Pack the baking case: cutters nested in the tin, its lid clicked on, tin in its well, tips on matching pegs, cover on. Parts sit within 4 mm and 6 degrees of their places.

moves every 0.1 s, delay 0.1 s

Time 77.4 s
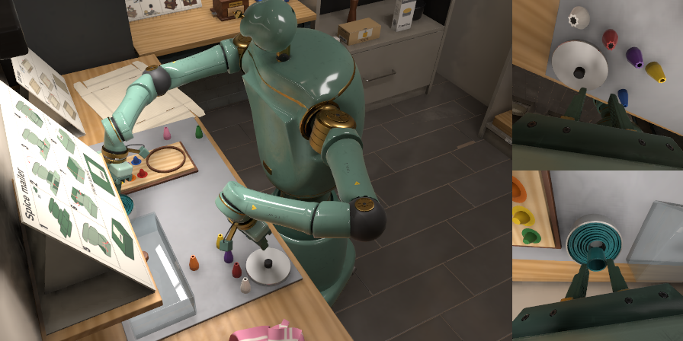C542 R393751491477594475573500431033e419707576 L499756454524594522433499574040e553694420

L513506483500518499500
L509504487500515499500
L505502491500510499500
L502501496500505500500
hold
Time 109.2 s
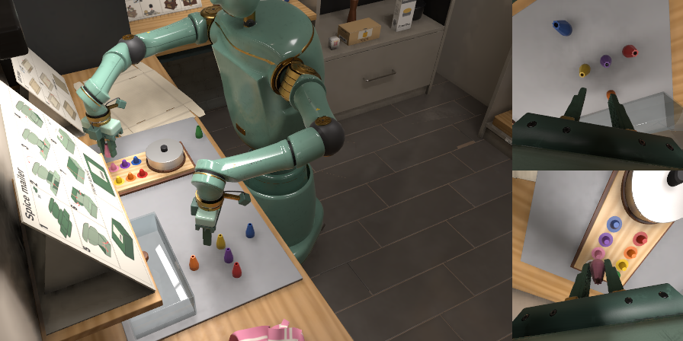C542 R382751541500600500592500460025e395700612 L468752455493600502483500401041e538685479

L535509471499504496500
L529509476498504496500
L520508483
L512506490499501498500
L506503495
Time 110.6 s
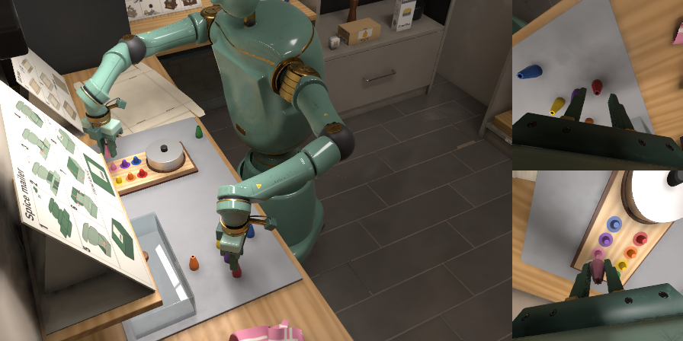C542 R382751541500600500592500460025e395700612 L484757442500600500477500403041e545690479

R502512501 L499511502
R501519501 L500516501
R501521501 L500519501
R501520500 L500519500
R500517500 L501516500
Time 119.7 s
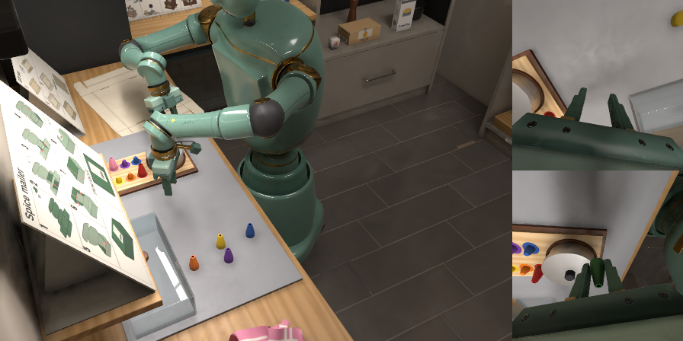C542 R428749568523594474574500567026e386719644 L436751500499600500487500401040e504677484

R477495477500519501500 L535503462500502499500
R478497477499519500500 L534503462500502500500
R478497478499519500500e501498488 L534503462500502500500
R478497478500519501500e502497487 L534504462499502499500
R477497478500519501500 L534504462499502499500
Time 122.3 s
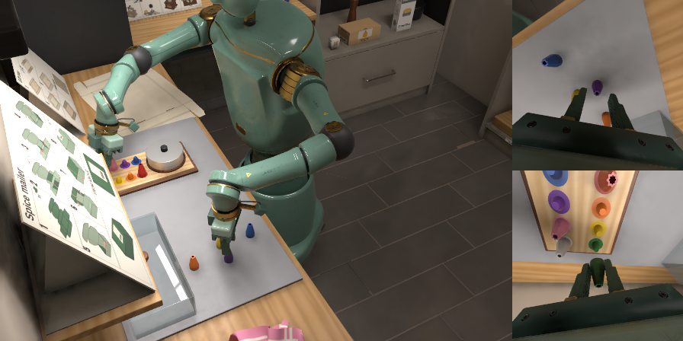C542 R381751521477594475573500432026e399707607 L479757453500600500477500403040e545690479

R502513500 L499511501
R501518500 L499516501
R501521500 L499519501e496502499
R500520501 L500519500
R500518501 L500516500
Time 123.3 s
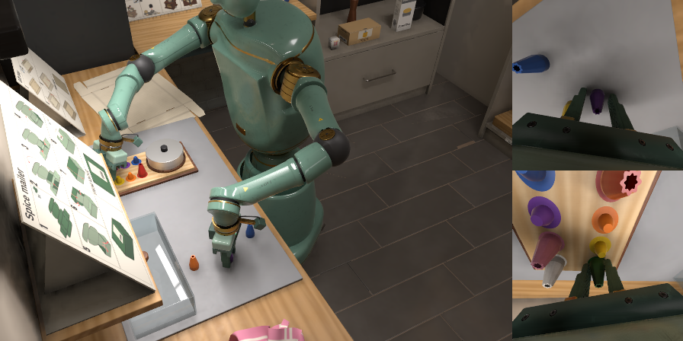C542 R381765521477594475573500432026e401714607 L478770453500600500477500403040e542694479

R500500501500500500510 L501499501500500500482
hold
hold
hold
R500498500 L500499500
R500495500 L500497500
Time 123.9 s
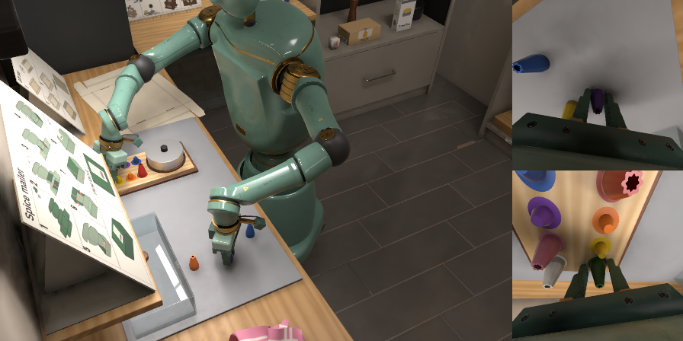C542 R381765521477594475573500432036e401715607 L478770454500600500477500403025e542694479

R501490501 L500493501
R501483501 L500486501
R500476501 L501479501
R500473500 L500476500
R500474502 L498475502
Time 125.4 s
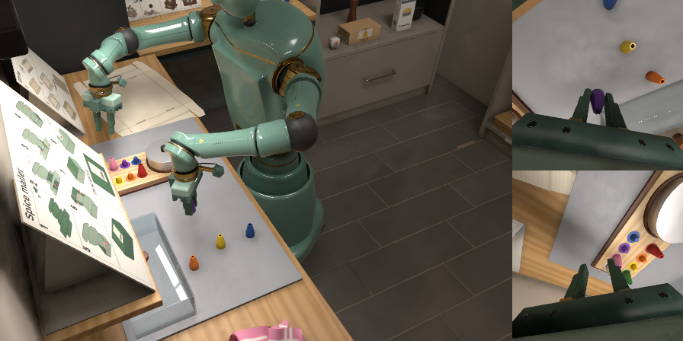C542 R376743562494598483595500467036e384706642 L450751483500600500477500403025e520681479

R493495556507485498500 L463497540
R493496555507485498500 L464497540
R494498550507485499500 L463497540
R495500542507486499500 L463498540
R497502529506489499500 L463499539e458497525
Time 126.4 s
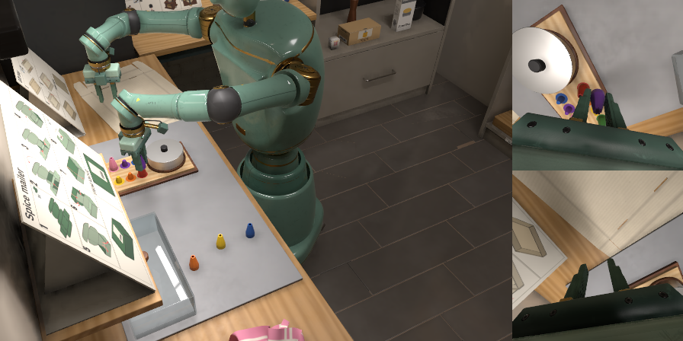C542 R371741599500600500600500508036e383702669 L408749527501600501477501403025e474678503

L468502535
L474503528
L482503518
L489502511
L495501505
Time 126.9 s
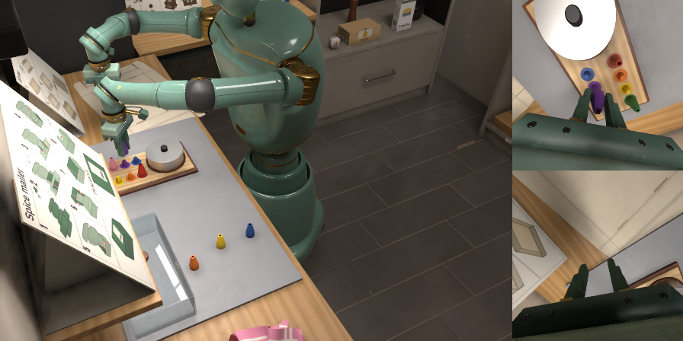C542 R371741599500600500600500508036e383702669 L392751544501600500477500403025e460684521

hold
hold
hold
hold
L499505499
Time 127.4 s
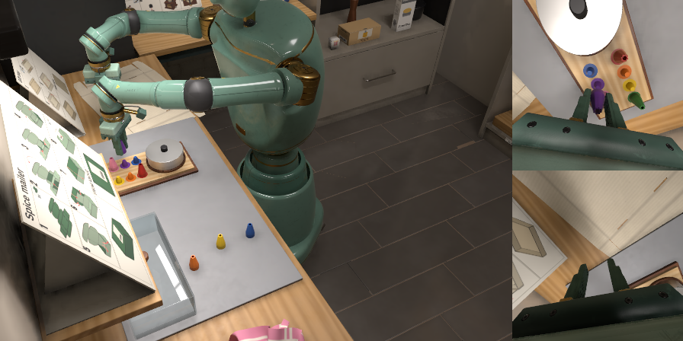C542 R371741599500600500600500508036e383702669 L391751545500600500477500403025e459684523

L499512499
L500519500
L500521500e499510501
L500520500e498509502
L501518500
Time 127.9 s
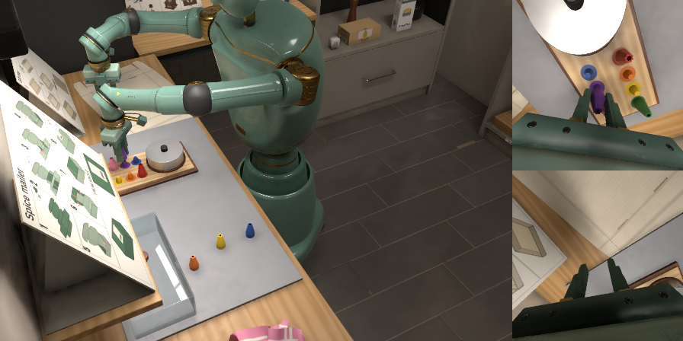C542 R371741599500600500600500508036e383702669 L390759545500600500477500403025e458689523

L501514500
L500509500500500500510
L500505500
hold
hold
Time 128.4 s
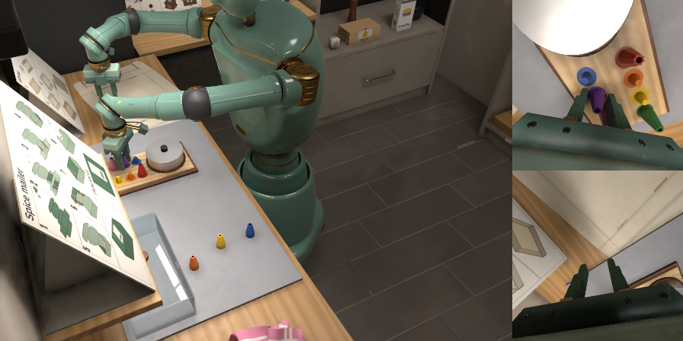C542 R371741599500600500600500508036e383702669 L390766545500600500477500403035e457693524

L501498500
L501495500
L501490500
L500483500
L500477501
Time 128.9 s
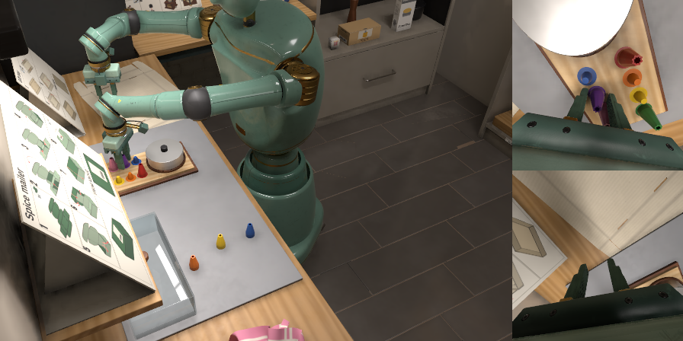C542 R371741599500600500600500508036e383702669 L391764545500600500477500403035e457691523

L501474500
L502474498
L509478488
L517484476500499500505e516483476
L523486465500498500500e523482469
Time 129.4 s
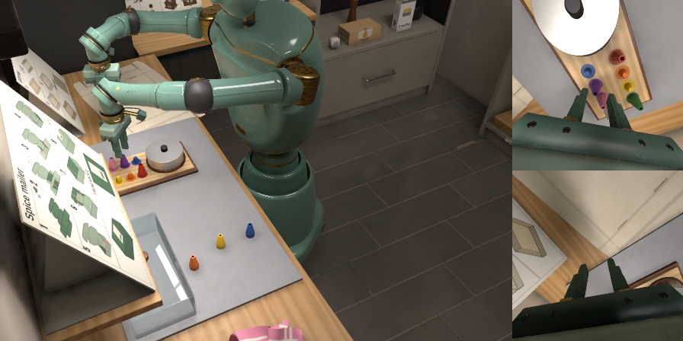C542 R371741599500600500600500508036e383702669 L392751543500600500477500403035e460684521

L527487459500498500500
L529487457501498500500
L529489456501498499500
L529490456500498499500
L530491456500498499500
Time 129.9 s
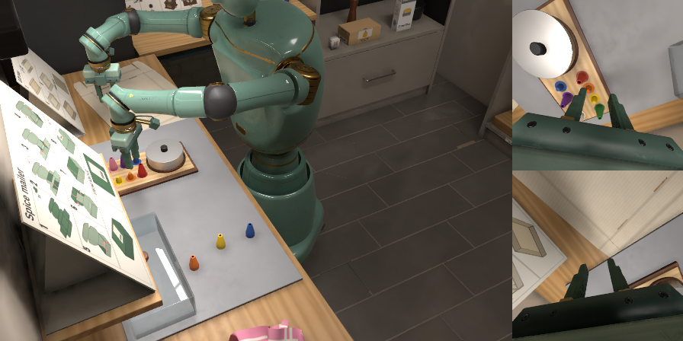C542 R371741599500600500600500508036e383702669 L406744521499600500481500402040e475677502

L530493455500498499500e534495476
L530494455500498499500
L529495456500498499500
L529497456500498500500
L529498456499498500500
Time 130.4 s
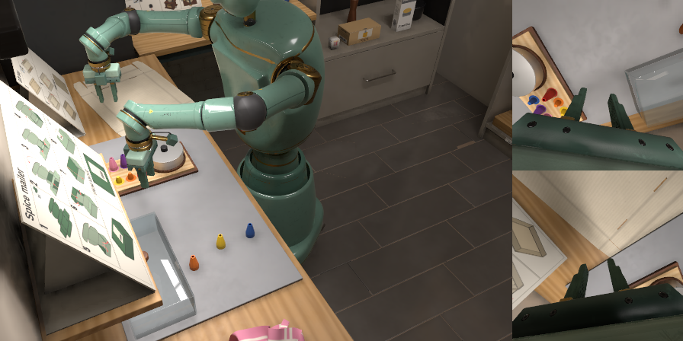C542 R371741599500600500600500508036e383702669 L423741495500600501485501401040e497676487

L530499456499498499500
L529501456500498499500
L529504456500498500500
L529508456500497500500e523506492
L529512457e519509493
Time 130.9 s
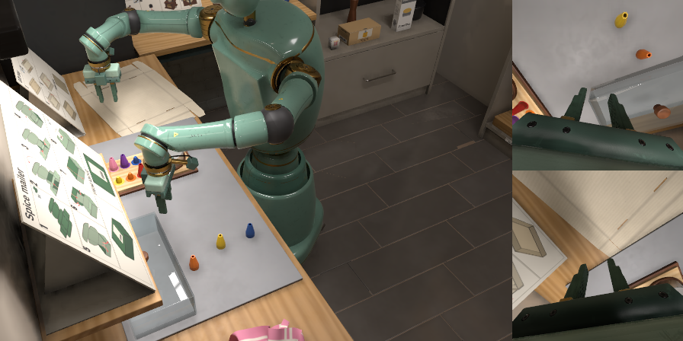C542 R371741599500600500600500508036e383702669 L438741473500600500488500401040e509679482

L527516459499498500500e519512494
L525520462499498500500
L521523469499498500500
L516524476499498500500
R500500501 L510519485500498500500
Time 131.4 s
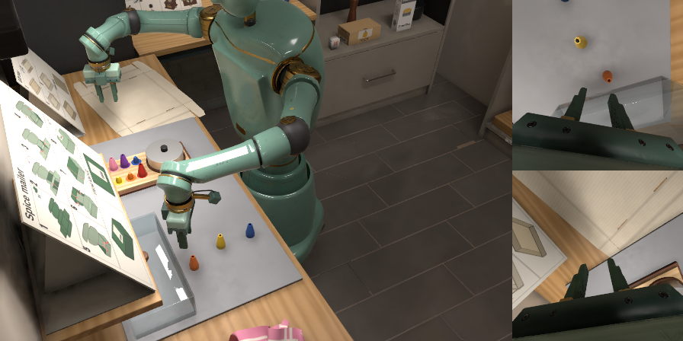C542 R371741599500600500600500508036e383702669 L453753451500600500492500400040e519688479

L506512492
L503505497499499500500
hold
hold
L501505501
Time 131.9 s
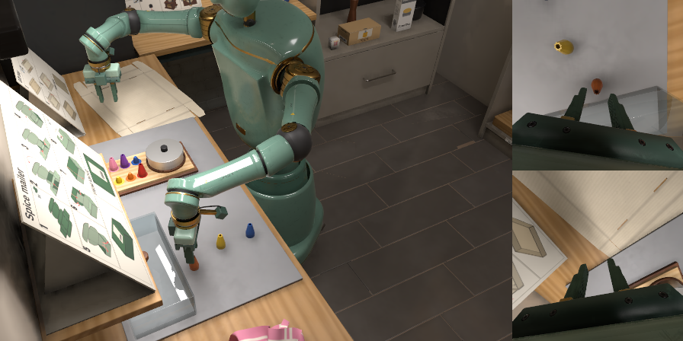C542 R371741599500600500600500508036e383702669 L455757447500600500494500400040e519689478

L501511502
L501516502
L501519501
L500519500
L500517500
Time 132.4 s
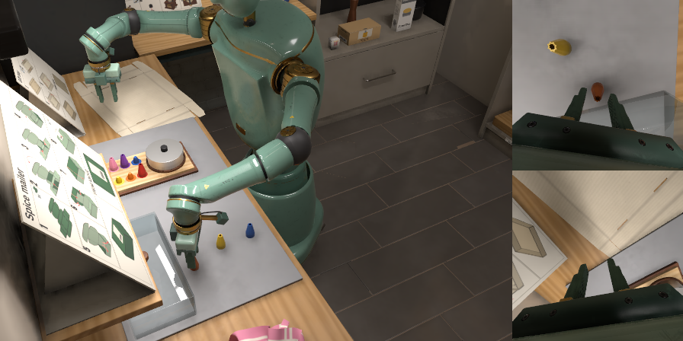C542 R371741599500600500600500508036e383702669 L455764447500600500494500400040e519692478

L500512500
L500508501
hold
hold
hold
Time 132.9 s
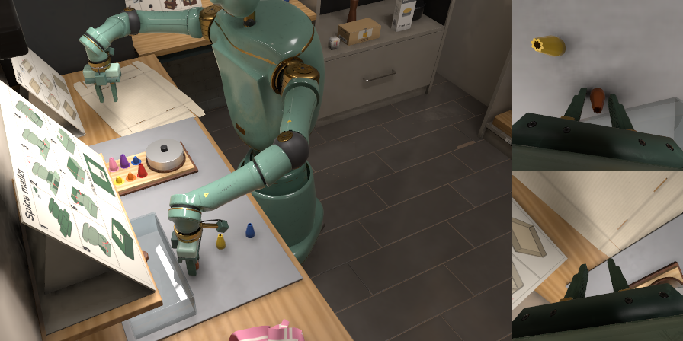C542 R371741599500600500600500508036e383702669 L455770448500600500494500400040e518695478

L501499500500500500482
hold
hold
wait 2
L500497501
L500492501
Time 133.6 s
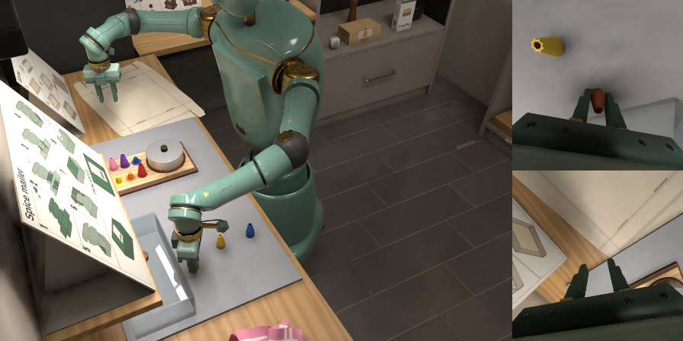C542 R371741599500600500600500508036e383702669 L455770447500600500494500400025e518695478

L500486500
L499480502
L497475506
L492471513e500483502
L485467523e493479503
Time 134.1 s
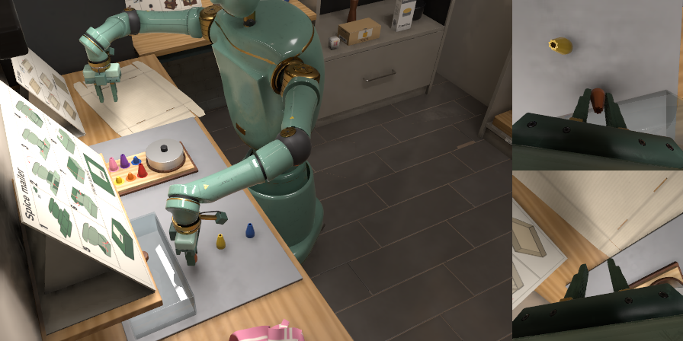C542 R371741599500600500600500508036e383702669 L454762449500600500494500400025e519692478

L479468532
L475474537
L473482540
L472487542
L471491543
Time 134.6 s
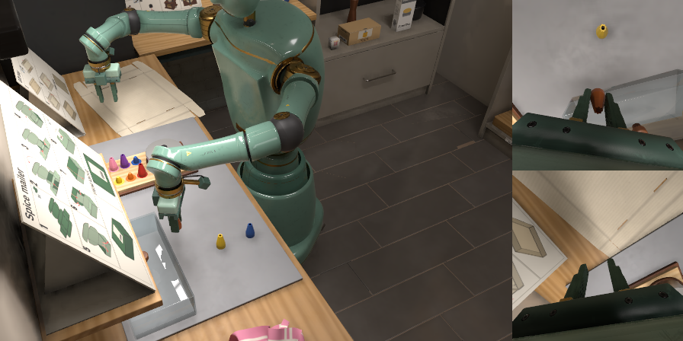C542 R371741599500600500600500508036e383702669 L443747465500600499494499400025e513682480

L471494543
L471497543e470490513
L471499543
L471501544
L471502544
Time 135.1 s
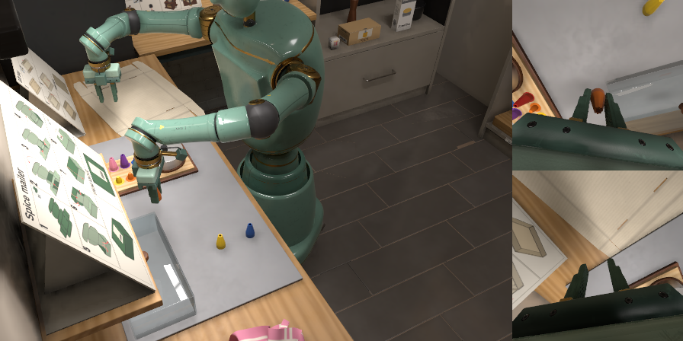C542 R371741599500600500600500508036e383702669 L426745489500600500494500400025e497677487

L471503543
L471505543
L471506542
L471507543
L473508540e471504528
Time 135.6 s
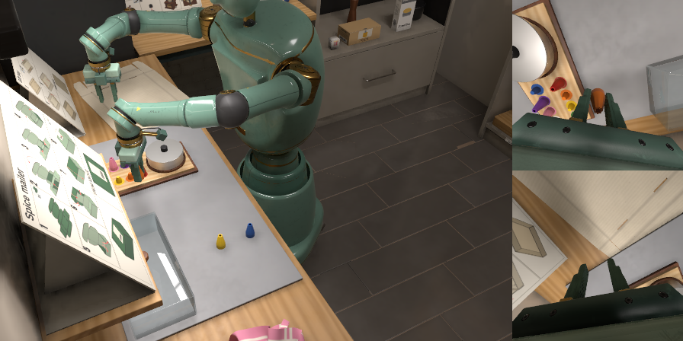C542 R371741599500600500600500508036e383702669 L408748515501600500494500400025e475679501

L477508534
L483506525
L489504516
L495502509
hold
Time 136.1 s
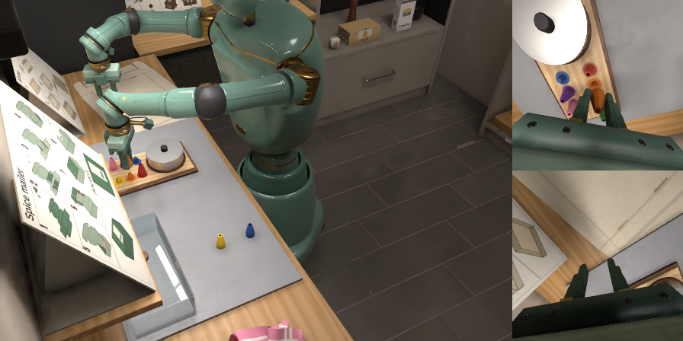C542 R371741599500600500600500508036e383702669 L398751529500600500494500400025e467681510

L500500501
hold
hold
L501505500
L501512500
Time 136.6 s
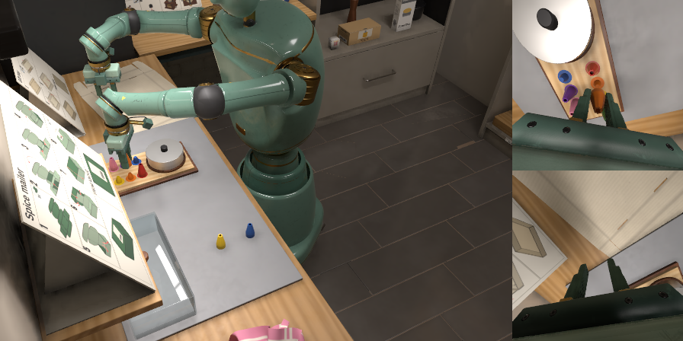C542 R371741599500600500600500508036e383702669 L398752530500600500494500400025e466682511

L500518500
L500521500
L501520501
L501518501
L500513500
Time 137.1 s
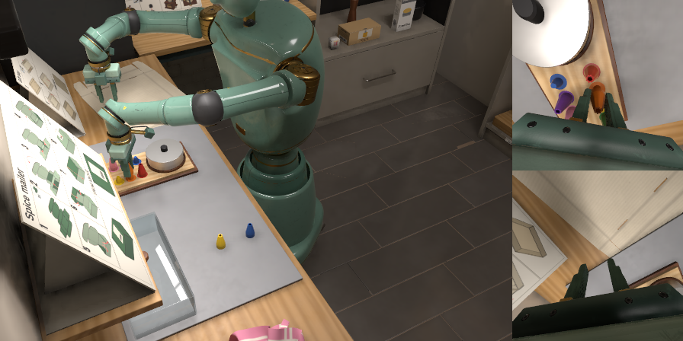C542 R371741599500600500600500508036e383702669 L398761530500600500494500400025e465688511

L500509500500500500510
L500504500
L501501500
hold
hold
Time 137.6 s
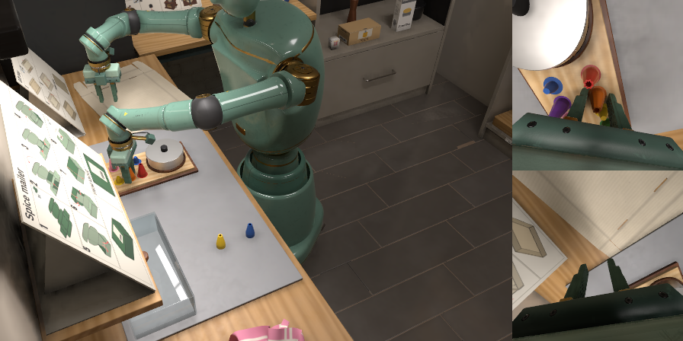C542 R371741599500600500600500508036e383702669 L398766530500600500494500400035e465690511

L500496500
L500491500
L501482500
L501476501e502483501
L500474501
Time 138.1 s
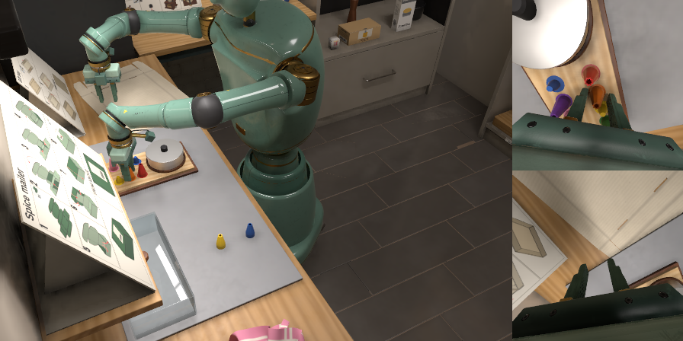C542 R371741599500600500600500508036e383702669 L398762529500600500494500400035e465688511

L502475500
L514481493500501498500
L527489485500502496505
L537495478500502496500
L544498475500502495500
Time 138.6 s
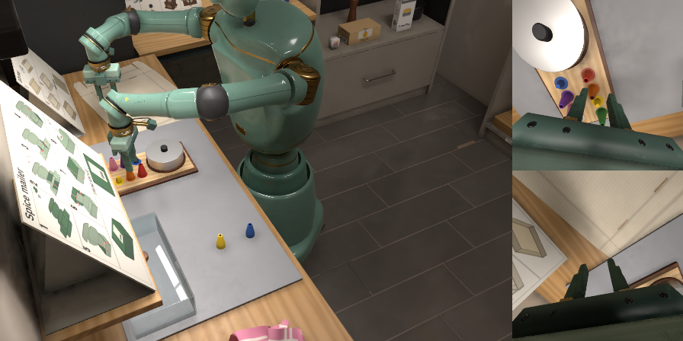C542 R371741599500600500600500508036e383702669 L405751525503600500492500400040e473679504

L546499474500502495500
L546500474499502495500e533490476
L547501473499502495500
L547501473500502494500
L546502474500502494500
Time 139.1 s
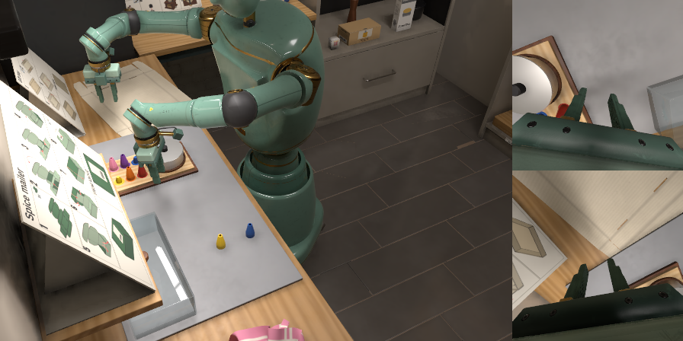C542 R371741600500600500600500508036e383703669 L427751513510600498489500401040e488675492

L546503474499502495500
L547503474499502495500
L547503473499502495500
L546503473499502495500
L546503474500502494500
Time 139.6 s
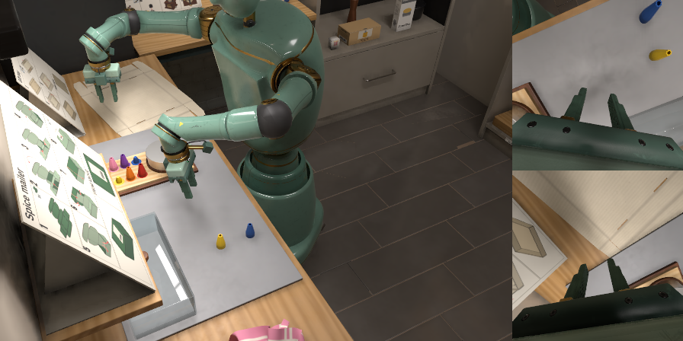C542 R371741599500600500600500508036e383702669 L455752497519598497484500401040e513677482

L546504474500503494500e540512490
L546504474499503495500e543517493
L546505474498502495500
L545505474499502495500e540516499
L540505477499502495500e535517500
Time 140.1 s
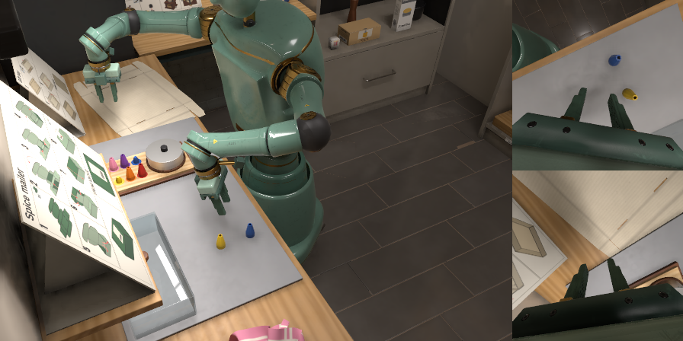C542 R371741599500600500600500508036e383702669 L477754484526596495480500402040e532682479

L534505481498502495500
L524503487499502495500
L515501492
L508501496499501498500
hold
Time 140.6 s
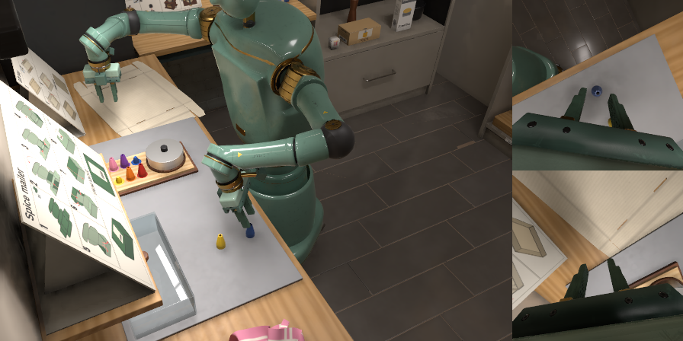C542 R371741600500600500600500508036e383703669 L493756475533594493477500403040e545689480

hold
hold
L500505500
L500511500
L500517500
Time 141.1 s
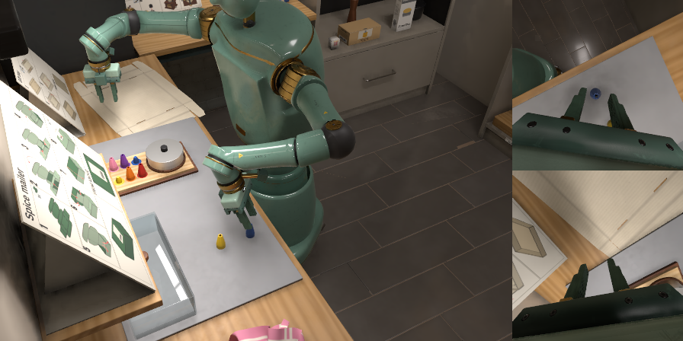C542 R371741600500600500600500508036e383703669 L493758475533594492477500403040e544689479

L500520500
L500519501
L500516501
L501512500
L501508500
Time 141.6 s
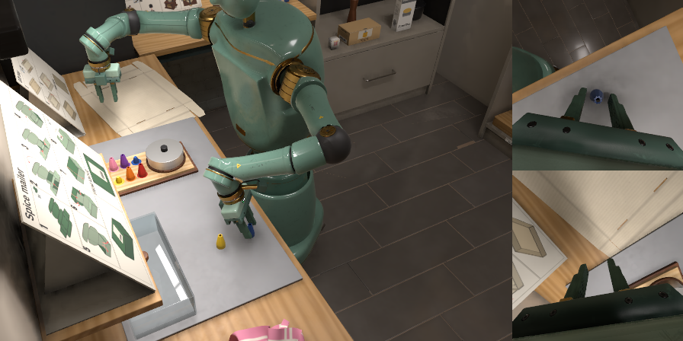C542 R371741599500600500600500508036e383703669 L493767475534594492477500403040e542692479

hold
hold
hold
L500500500500500500482
hold
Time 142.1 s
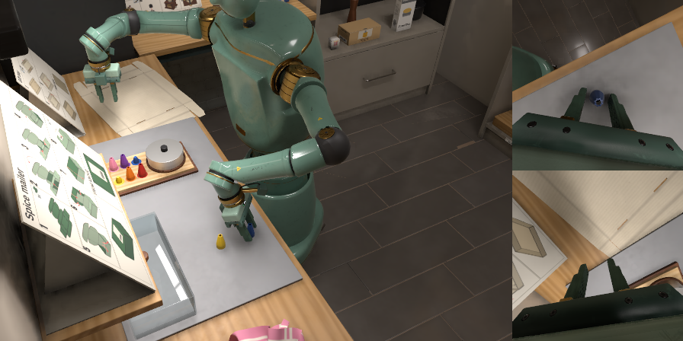C542 R371741599500600500600500508036e383703669 L493770475533594492477500403040e542693479

hold
hold
L501498501
L501497501
L500494500
L500489500e504502501
